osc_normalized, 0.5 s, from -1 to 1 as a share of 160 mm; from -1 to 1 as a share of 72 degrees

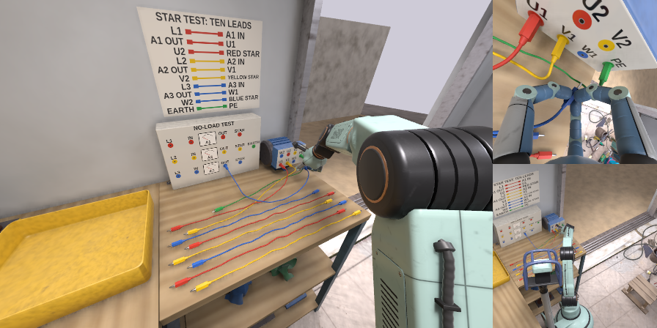R 575 -331 918, 58 -22 -78, -3 -97 26, 7, tips 0 -14 133, 6 4 130, -10 8 133. Base. Head -24 30. Camera 100 173 1307, 79 -35 -51, -41 -91 0

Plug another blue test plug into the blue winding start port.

[0.027, 0.063, 0.002, 0.186, -0.100, 0.187, 1.00, 0.000, 0.006, 0.000, 0.000, 0.000, 0.000, 0.008, -0.002, -0.003, 0.000, 0.000, 0.000, 0.000, 0.000]
